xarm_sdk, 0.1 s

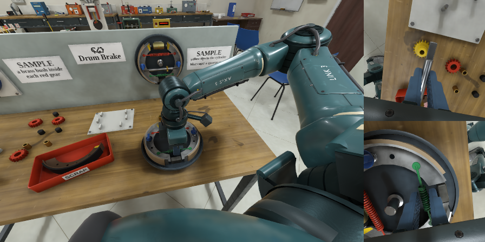R 351 -152 61, 0 0 -100, -95 32 0, 17. L 544 392 154, 0 0 -100, 96 -30 0, 10. Base. Head -29 43. Camera 102 -40 435, 65 -35 -68, -48 -88 0
right.set_servo_cartesian([350.6, -152.4, 60.6, -179.9, 0.3, -108.4])
right.set_gripper_position(129)
left.set_servo_cartesian([543.8, 392.1, 153.7, -179.8, 0.1, 72.8])
left.set_gripper_position(79)
base.move(0.0, 0.0, 0.0)
head.move(-28.5, 42.7)

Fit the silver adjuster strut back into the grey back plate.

right.set_servo_cartesian([354.1, -148.3, 87.7, -179.8, 0.3, -108.4])
left.set_servo_cartesian([543.7, 392.4, 153.6, -179.8, 0.1, 72.8])
left.set_gripper_position(0)
head.move(-28.4, 42.7)
